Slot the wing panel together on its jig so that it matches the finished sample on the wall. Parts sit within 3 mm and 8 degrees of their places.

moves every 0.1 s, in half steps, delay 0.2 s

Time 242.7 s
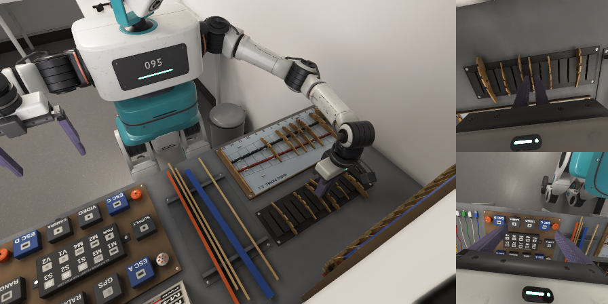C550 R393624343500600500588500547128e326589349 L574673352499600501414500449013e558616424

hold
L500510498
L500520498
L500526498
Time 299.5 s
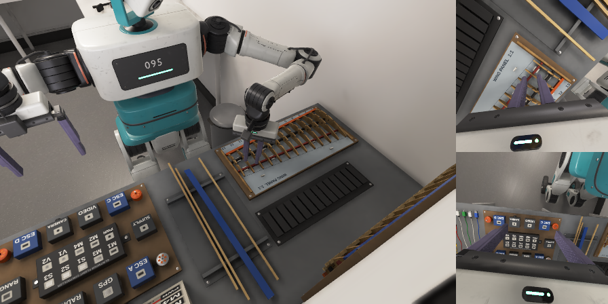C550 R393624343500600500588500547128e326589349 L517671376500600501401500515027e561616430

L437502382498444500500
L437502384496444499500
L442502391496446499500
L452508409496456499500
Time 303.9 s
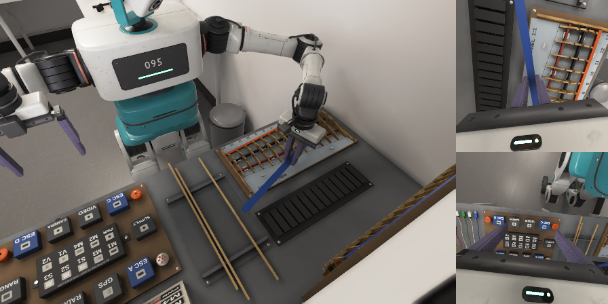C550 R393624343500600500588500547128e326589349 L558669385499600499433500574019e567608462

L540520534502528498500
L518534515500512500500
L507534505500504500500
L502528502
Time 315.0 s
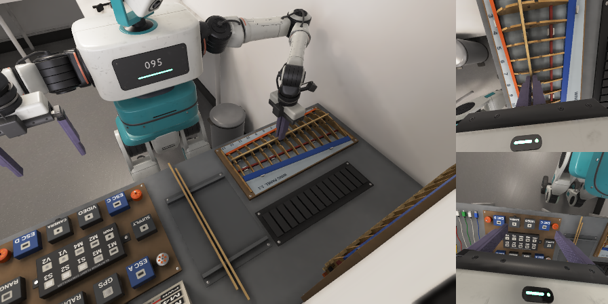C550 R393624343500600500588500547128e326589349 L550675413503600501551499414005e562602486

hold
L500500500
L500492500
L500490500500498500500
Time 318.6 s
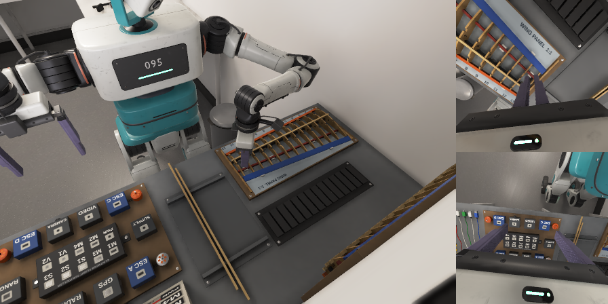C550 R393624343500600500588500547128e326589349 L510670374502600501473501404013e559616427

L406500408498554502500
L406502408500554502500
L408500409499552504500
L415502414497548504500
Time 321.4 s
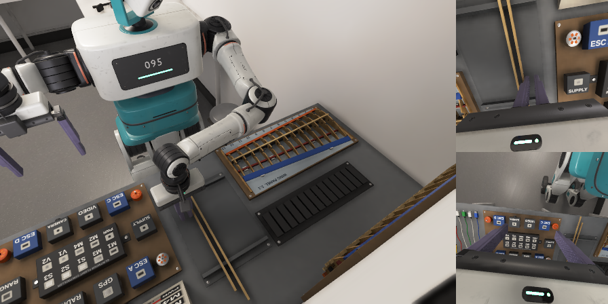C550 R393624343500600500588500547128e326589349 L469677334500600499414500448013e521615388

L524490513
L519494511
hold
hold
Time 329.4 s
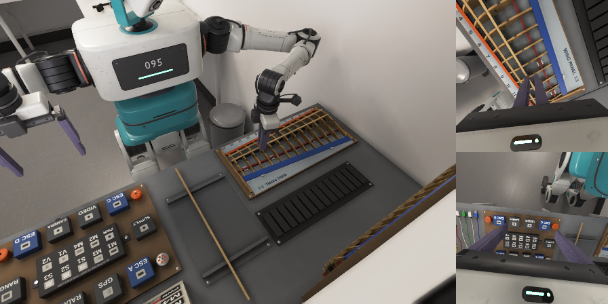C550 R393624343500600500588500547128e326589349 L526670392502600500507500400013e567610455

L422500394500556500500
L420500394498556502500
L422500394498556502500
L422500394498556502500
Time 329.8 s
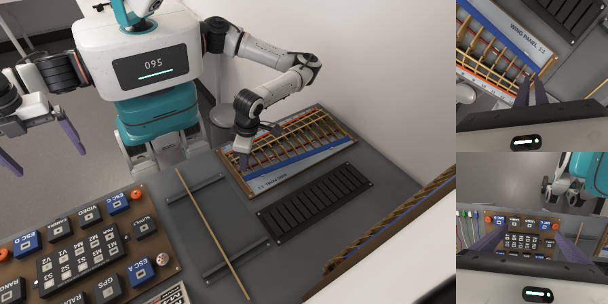C550 R393624343500600500588500547128e326589349 L509670369501600501465501406013e558614424

L422500394498554502500
L423500397498554502500
L428504403498552502500
L437506415498546502500
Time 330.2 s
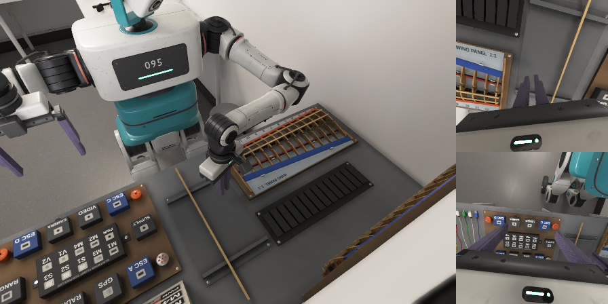C550 R393624343500600500588500547128e326589349 L492670347500600501430501428013e542613401

L456514439496532501500
L477518464496518499500
L492514483
hold
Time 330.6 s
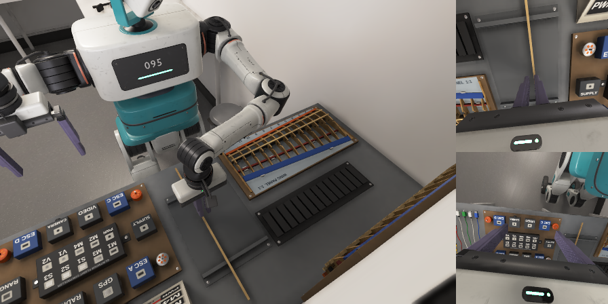C550 R393624343500600500588500547128e326589349 L482673333501600501414501448013e529612391

hold
hold
hold
L500508500500500502500
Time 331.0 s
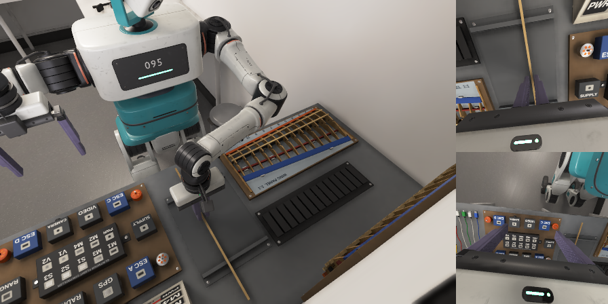C550 R393624343500600500588500547128e326589349 L482673333501600500414501449013e528612391

L500516500
L502520500
L502520500
L500516500
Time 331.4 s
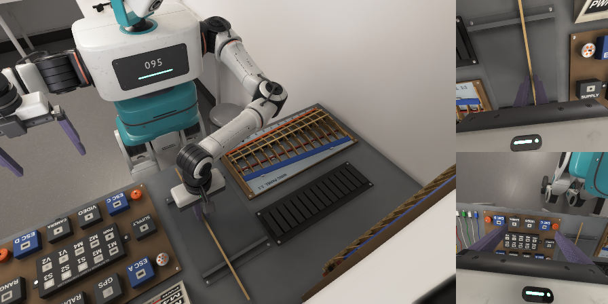C550 R393624343500600500588500547128e326589349 L482676333500600500414500449013e529613392

L500510500
hold
hold
L500500500500500500487
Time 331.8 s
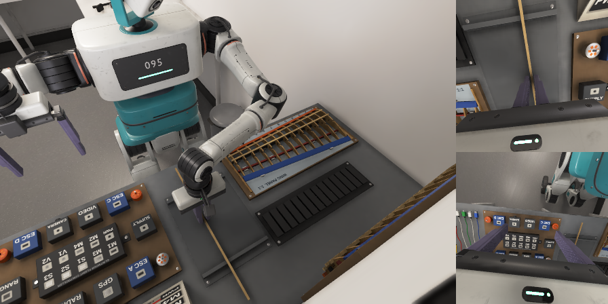C550 R393624343500600500588500547128e326589349 L482679333500600500414500449013e529614392

hold
hold
hold
hold
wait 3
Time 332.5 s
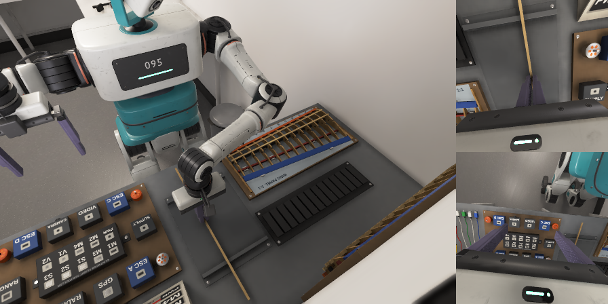C550 R393624343500600500588500547128e326589349 L482679333500600500414500449005e529614392

L500482500
L502464502500498500500
L514454514500492500500
L530454530500482500500
L553472554500468500500
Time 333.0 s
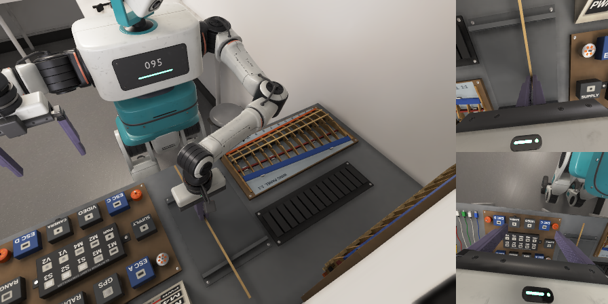C550 R393624343500600500588500547128e326589349 L483672334500600500415500447005e530612392

L571490574500456500500
L583500586502448500500
L588500591502444500500
L590502593502444498500
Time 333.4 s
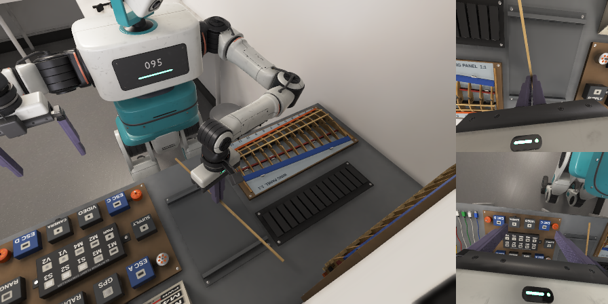C550 R393624343500600500588500547128e326589349 L498668348500600498436499424005e546612406

L588502593504446499500
L588502593504444499500
L590502593502444498500
L590502593502444500500
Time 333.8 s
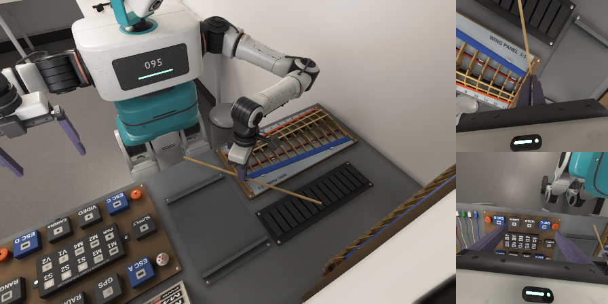C550 R393624343500600500588500547128e326589349 L517668368501600499472499404005e561613428

L588500593502444500500
L588500593502444498500
L588500591502446498500
L583502586502450498500
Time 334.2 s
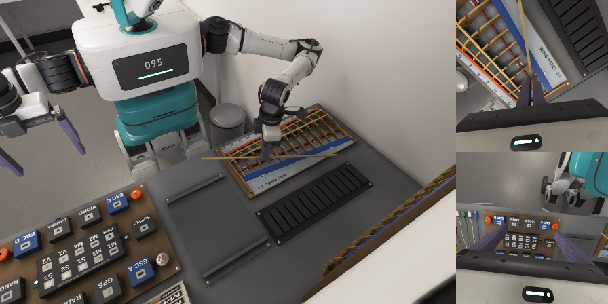C550 R393624343500600500588500547128e326589349 L536668389502600499514499401005e567610457

L574502577502454498500
L555508558502466498500
L534516535502480500500
L516522516500490500500
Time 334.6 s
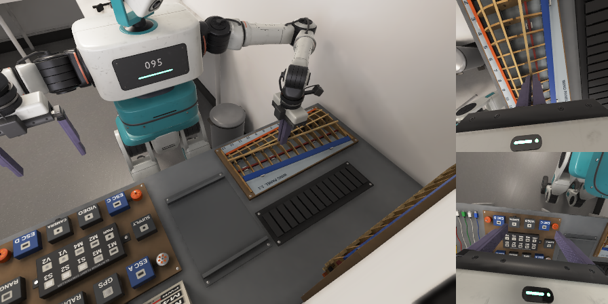C550 R393624343500600500588500547128e326589349 L551669405502600501546500411005e564604478

L505524505
L500516500
hold
hold
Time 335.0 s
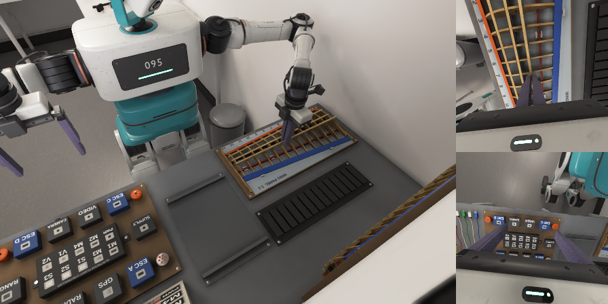C550 R393624343500600500588500547128e326589349 L553674407502600501550500413005e564604481

hold
L500500500500502500500
L500502500500504500500
L500504500
L502504500
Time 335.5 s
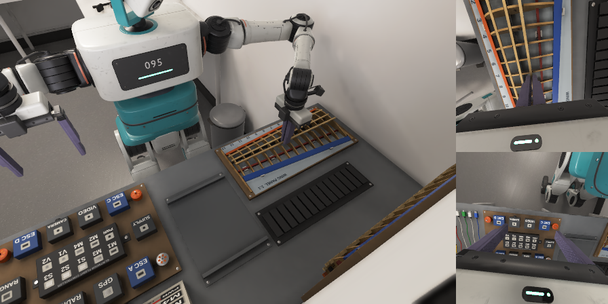C550 R393624343500600500588500547128e326589349 L553674407502600501549500413005e564604481

L500506500
L500508500
L500506500
L500504500
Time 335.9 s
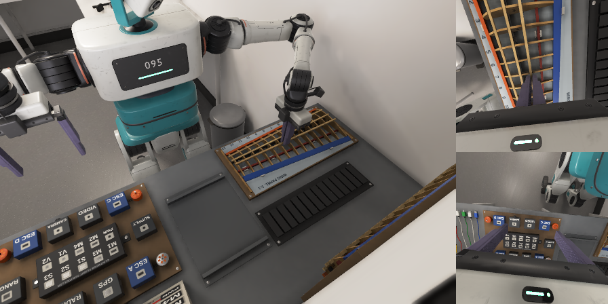C550 R393624343500600500588500547128e326589349 L553675407502600501548500412005e564604481

L500504500
L500506500
hold
hold
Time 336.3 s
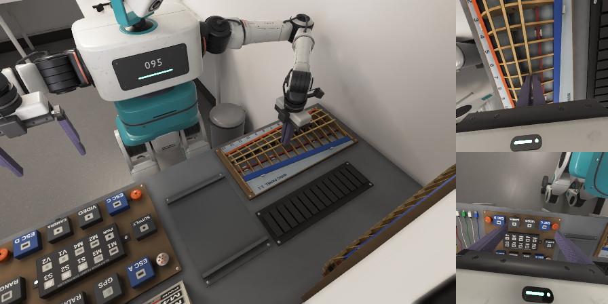C550 R393624343500600500588500547128e326589349 L553676407502600501548500412005e564604480

L500502500500500500510
L500502500500500500508
hold
hold
L500498500
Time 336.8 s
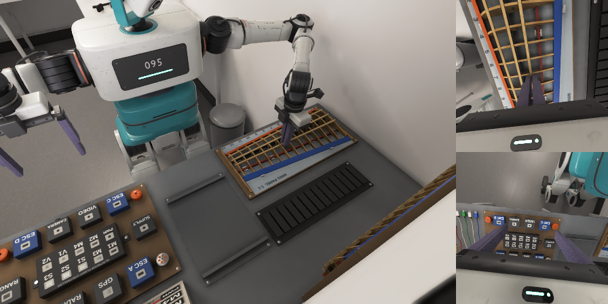C550 R393624343500600500588500547128e326589349 L553676407502600501548500412014e564604481

L500482500
L502460502
L508436513
L520418529500500500540
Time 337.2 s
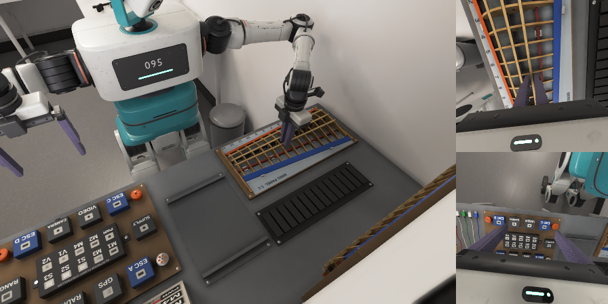C550 R393624343500600500588500547128e326589349 L554672407502600501548500412013e564604481

L536410549500500502540
L544412563499500504540
L535414553499500504540
L520422533500500502540
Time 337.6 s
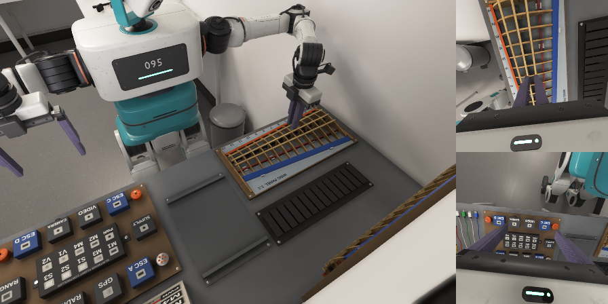C550 R393624343500600500588500547128e326589349 L560654417501600500548499413029e560598491

L508448513502500500539
L504476503
hold
L500498500
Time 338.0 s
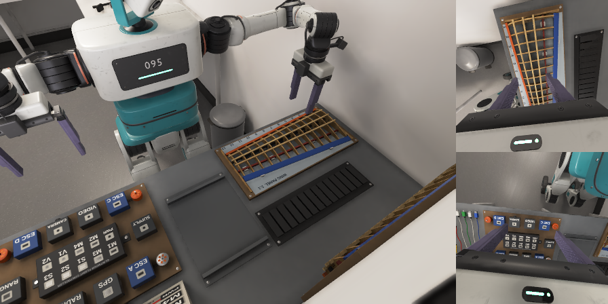C550 R393624343500600500588500547128e326589349 L563642421500600500548500412090e559597493

hold
hold
hold
hold
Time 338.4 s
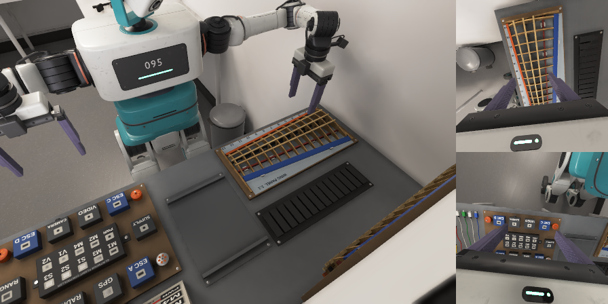C550 R393624343500600500588500547128e326589349 L563641421500600500548500412090e559597493

hold
hold
hold
hold
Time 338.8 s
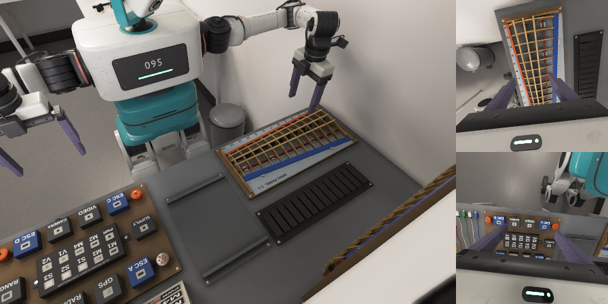C550 R393624343500600500588500547128e326589349 L563641421500600500548500412090e559597493

hold
hold
hold
hold
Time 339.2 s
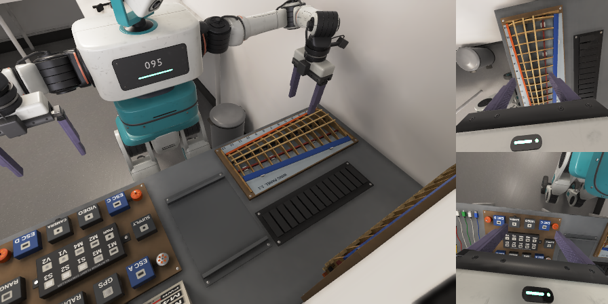C550 R393624343500600500588500547128e326589349 L563641421500600500548500412090e559597493

done
